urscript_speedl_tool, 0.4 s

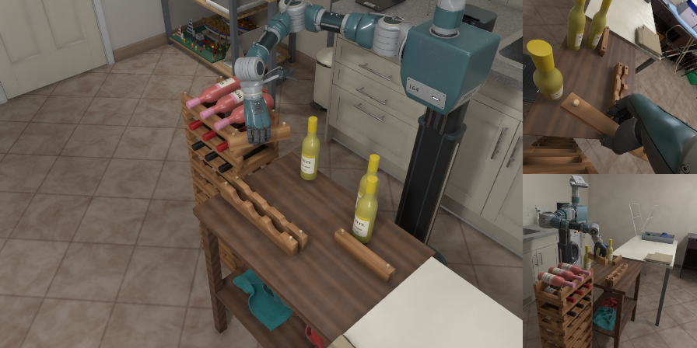R -12 946 1245, -8 96 26, 30 27 -91, 24, tips 15 29 125, 24 68 125, 4 67 124, -12 73 121, -28 75 109. Base. Camera 1146, -1 67 74, 100 1 0

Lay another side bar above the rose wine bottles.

speedl(in_tool([0.056, -0.229, 0.027, -0.04, -0.19, -0.66]), a=5)
rq_move(231)
set_thumb([0.000, 0.000, 0.000])
set_index([0.000, 0.000, 0.000])
set_middle([0.000, 0.000, 0.000])
set_ring([0.000, 0.000, 0.000])
set_little([0.000, 0.000, 0.000])
set_base([0.000, 0.000, 0.000])
